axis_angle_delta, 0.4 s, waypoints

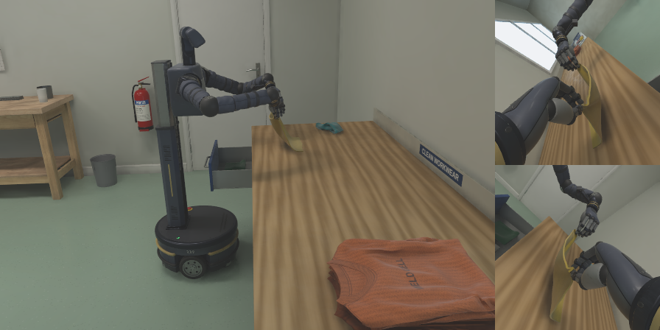R 525 -215 993, 21 36 -91, -3 93 36, 0, tips 17 43 122, 22 59 126, 4 52 124, -13 51 122, -28 53 110. L 521 15 991, 24 -34 -91, -2 93 -36, 0, tips 15 -46 121, 21 -58 125, 4 -54 124, -13 -52 122, -27 -55 109. Base. Camera 479 -2319 1490, -5 94 -34, 100 4 -4

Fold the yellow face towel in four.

right position: -4.7 0.3 2.9; rotation: 0.33 0.89 0.33 6.1; thumb: 0.0 1.1 -0.4; index: -0.2 -1.0 -0.4; middle: 0.0 0.0 0.0; ring: 0.0 0.0 0.0; little: 0.0 0.1 0.0
left position: -4.9 0.2 3.1; rotation: -0.32 0.89 -0.33 6.0; thumb: 0.2 -0.7 -0.3; index: -0.1 0.9 -0.3; middle: 0.0 0.0 0.0; ring: 0.0 -0.1 0.0; little: 0.0 0.0 0.0
base: 0.0 0.0 0.0
